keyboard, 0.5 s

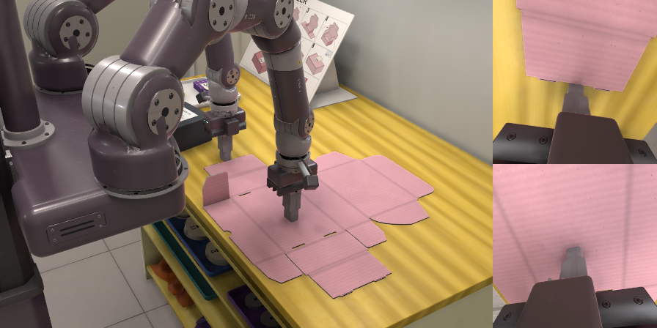R 92 722 1013, 1 100 0, 86 -1 50, 0. L -57 725 1271, 0 100 0, -87 0 -50, 0. Base. Camera 737, 0 51 86, 100 1 0

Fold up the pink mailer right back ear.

L> r16 s1
